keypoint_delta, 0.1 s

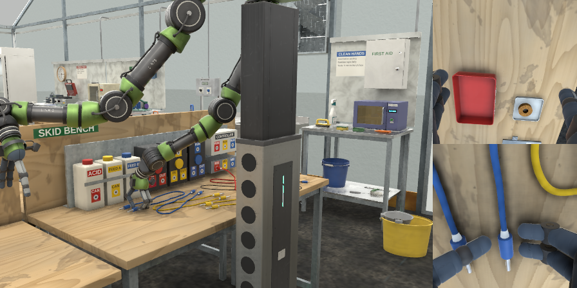R -332 541 1649, -9 99 -10, 82 1 -57, 28, tips 0 -23 130, 12 22 130, -12 22 131. L -606 326 1203, 0 100 0, 75 0 -66, 126, tips 0 75 145, 12 -74 147, -12 -74 147. Base. Camera 546, 0 16 99, 100 0 0

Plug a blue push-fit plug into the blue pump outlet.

R499504501508500494492499506t500505500i500495500m500495500 L500500500 B500500500
